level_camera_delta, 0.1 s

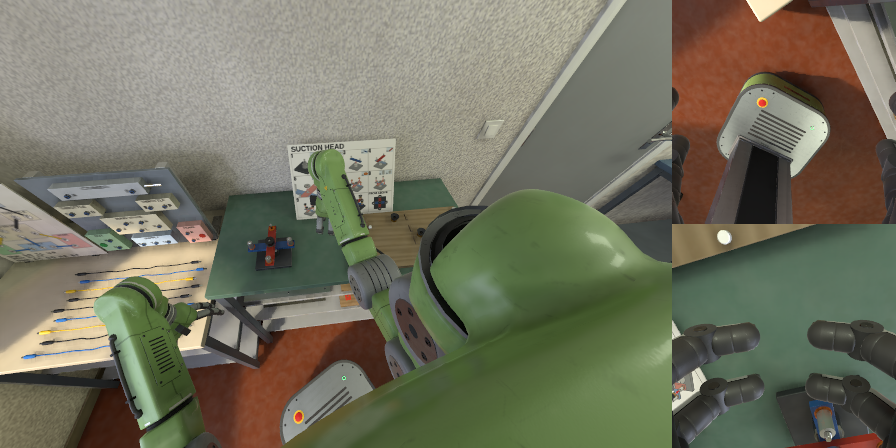R -27 612 475, -1 100 0, -13 0 -99, 26, tips 18 -21 130, 18 21 131, -18 21 131, -18 -21 131. L -387 674 145, 0 100 0, 44 0 90, 126, tips 18 74 147, 18 -74 147, -18 -74 147, -18 74 147. Base. Head -35 52. Camera 744, 0 79 62, 100 0 0

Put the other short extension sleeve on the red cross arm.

R556507509500502499500t501500500i500500500m500500500r500500500 L500500500500500500500 B500500500
